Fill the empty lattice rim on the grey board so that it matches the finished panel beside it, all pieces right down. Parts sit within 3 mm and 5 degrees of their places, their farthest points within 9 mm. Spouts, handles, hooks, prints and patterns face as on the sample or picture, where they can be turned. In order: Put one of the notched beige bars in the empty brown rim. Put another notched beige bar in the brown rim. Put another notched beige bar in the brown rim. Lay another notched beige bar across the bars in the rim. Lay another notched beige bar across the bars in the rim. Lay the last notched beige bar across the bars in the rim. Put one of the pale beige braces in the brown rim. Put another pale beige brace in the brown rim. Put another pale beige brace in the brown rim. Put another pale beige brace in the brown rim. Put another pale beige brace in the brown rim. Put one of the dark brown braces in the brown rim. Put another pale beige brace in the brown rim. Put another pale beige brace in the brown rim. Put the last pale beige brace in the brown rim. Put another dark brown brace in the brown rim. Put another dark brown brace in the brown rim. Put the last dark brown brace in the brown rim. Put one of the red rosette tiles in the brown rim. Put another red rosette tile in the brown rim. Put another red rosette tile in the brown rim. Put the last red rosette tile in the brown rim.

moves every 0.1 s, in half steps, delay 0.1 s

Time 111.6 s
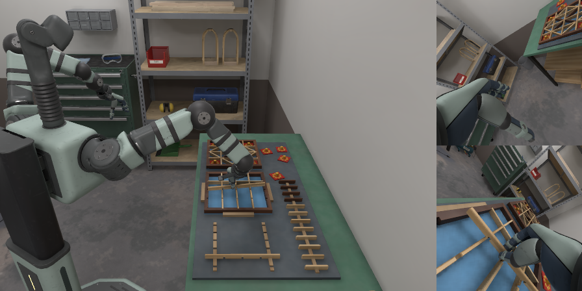C529 R515694517500600505480495598001t512531604i516544605m506545605r492536547e486597475 L387645588500600500450500413081t513510603i518411604m503411605r489410602e320560540

R494494488492522501500t501513496i500496499m498494497
R496500492494512501500t501512496i499498499
R497506498497504500500t502511496
R498510499m500494497
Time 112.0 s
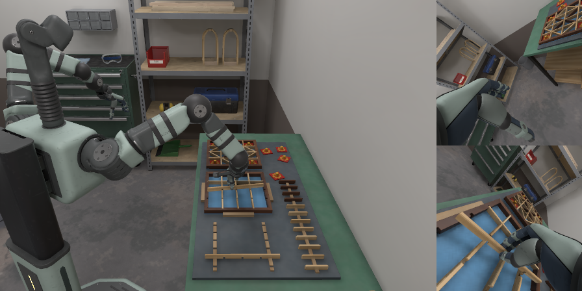C529 R515694515499600500494500600001t510531604i520544605m505546606r492536547e484593476 L387645588500600500450500413081t513510603i518411604m503411605r489410602e320560540

R500510500t503510497i500497499
R498506499
hold
hold
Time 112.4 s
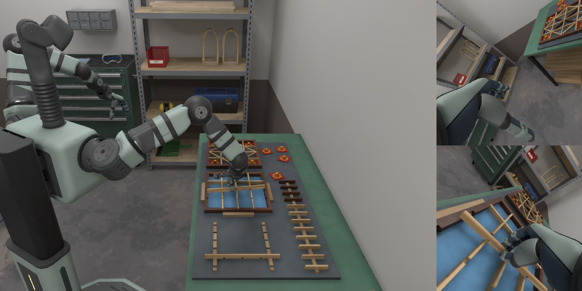C529 R515695515499600500494500600001t511531604i520545605m505546606r492536547e484594476 L387645588500600500450500413081t513510603i518411604m503411605r489410602e320560540

Ri499497499
hold
Rt503510497
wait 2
Rt501505499i499498500m500497499
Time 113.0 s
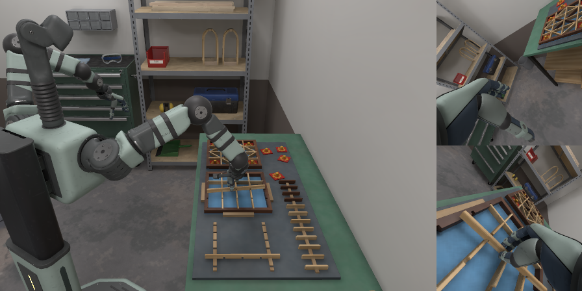C529 R515695515499600500494500600001t512531604i520545605m506546606r492536547e484594476 L387645588500600500450500413081t513510603i518411604m503411605r489410602e321560540

Rt499500500i500500501m500499500
Ri500501500m500501500
Rt500499500
Ri500502500m500501500
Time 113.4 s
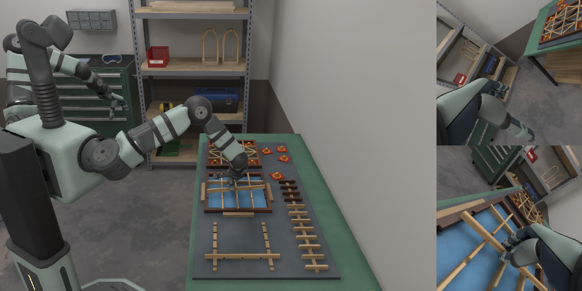C529 R515696515499600500494500600004t511530605i520546606m506547606r492536547e484594476 L387645588500600500450500413081t513510603i518411604m503411605r489410602e321560540

Rt501499500i500502500m500502500
Rt501495500i500505500m500505500
Ri500506499m500506499r500499504
Rt501497500r500498505
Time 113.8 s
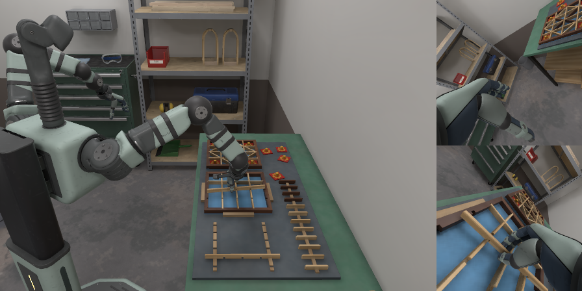C529 R515696515499600500494500600010t512527605i520549606m506550606r492536547e484594476 L387645588500600500450500413081t513510603i518411604m503411605r489410602e320560540

Rr500498506
Rr500499504
Rr500499503
Rr500500502
